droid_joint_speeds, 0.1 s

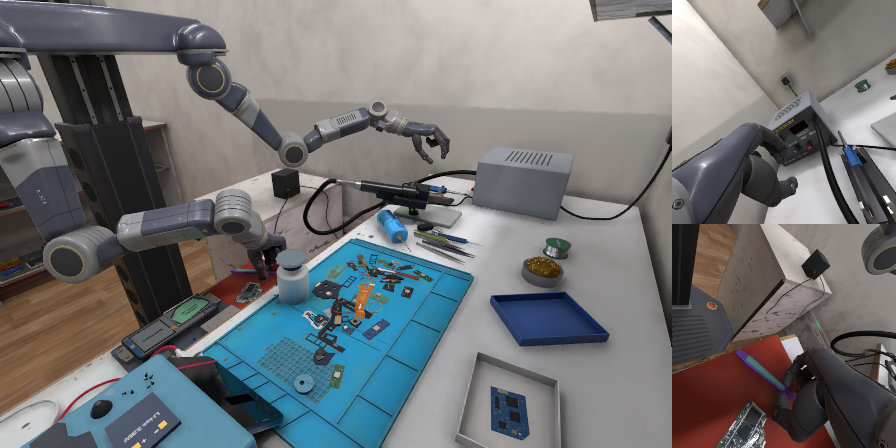R joints -6 22 -31 80 44 -88 -85, 373 65 694, 16 1 -99, -52 85 -7, 1, tips 19 34 107, 19 55 107, 7 45 63, -10 43 56, -22 42 51. L joints 60 47 -12 57 56 -53 -51, 569 633 871, 49 9 -87, -85 -15 -50, 26, tips 15 -26 124, 24 -68 125, 6 -67 125, -10 -40 66, -22 -39 60. Torso joints 505. Base. Camera 881 -358 1149, -52 73 -45, 82 57 -4

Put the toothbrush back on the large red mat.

[0.02, 0.00, 0.01, 0.11, 0.00, -0.09, 0.05, 0.95, 0.002, -0.019, 0.007, -0.001, 0.018, 0.005, 0.000, 0.000, 0.000, 0.000, 0.000, 0.000, 0.000, 0.000, 0.000, 0.00, -0.01, 0.00, 0.01, 0.00, -0.01, 0.00, 0.72, 0.000, 0.000, 0.000, 0.000, 0.000, 0.000, 0.000, 0.000, 0.000, 0.000, 0.000, 0.000, 0.000, 0.000, 0.000, 0.000, 0.000, 0.000, 0.00]
